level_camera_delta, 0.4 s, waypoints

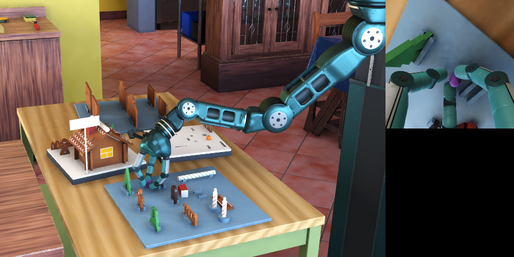R -116 754 1501, -22 97 -13, 83 26 50, 14, tips 0 -13 150, 14 8 152, -15 8 153. Base. Camera 783, 1 36 93, 100 -2 0

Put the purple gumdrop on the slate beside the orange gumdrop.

R498474522502499497486t500500500i493497497m507495496 B500500500
